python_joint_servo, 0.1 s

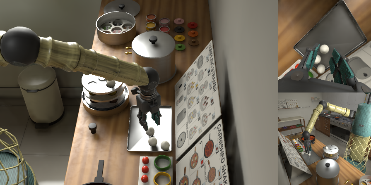R joints 115 33 22 74 -45 -51 -94, 875 -433 80, 0 1 -100, 96 26 0, 43. Torso joints 742. Camera 621 -1546 1348, 14 70 -70, 97 -24 -5
arm.servo_j([2.015, 0.569, 0.386, 1.299, -0.777, -0.891, -1.638])
arm.gripper.move(0.043)
torso.move(0.742)

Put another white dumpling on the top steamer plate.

arm.servo_j([1.999, 0.565, 0.385, 1.291, -0.775, -0.881, -1.632])
